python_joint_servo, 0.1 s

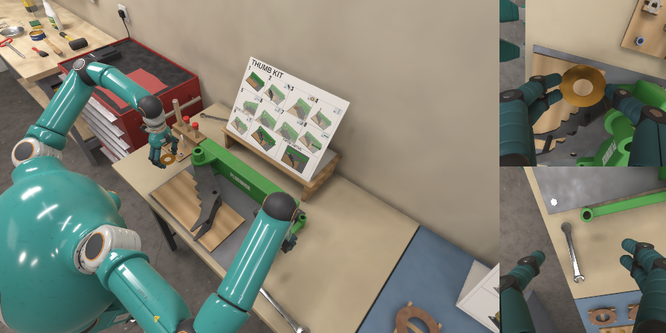R joints 143 120 -100 104 105 -107 23, 359 -513 164, -1 0 -100, 98 -17 -1, 98, tips 0 -58 146, 12 57 147, -12 57 147. L joints 136 50 -85 110 -65 84 98, 399 21 130, 0 0 -100, 98 20 0, 53, tips 0 36 145, 12 -34 146, -12 -33 146. Torso joints 407. Base. Camera 81 -682 900, 49 44 -75, 67 -74 0
right.servo_j([2.490, 2.100, -1.753, 1.813, 1.827, -1.873, 0.403])
right.gripper.move(0.098)
right.move_thumb(0.000, -0.058, 0.146)
right.move_index(0.012, 0.057, 0.147)
right.move_middle(-0.012, 0.057, 0.147)
left.servo_j([2.373, 0.880, -1.480, 1.923, -1.126, 1.462, 1.713])
left.gripper.move(0.053)
left.move_thumb(0.000, 0.036, 0.145)
left.move_index(0.012, -0.034, 0.146)
left.move_middle(-0.012, -0.033, 0.146)
torso.move(0.407)
base.move(0.000, 0.000, 0.000)

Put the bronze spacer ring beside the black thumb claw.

left.servo_j([2.350, 0.759, -1.432, 1.829, -1.178, 1.467, 1.450])
left.gripper.move(0.038)
left.move_thumb(0.000, 0.025, 0.143)
left.move_index(0.012, -0.024, 0.145)
left.move_middle(-0.012, -0.025, 0.145)
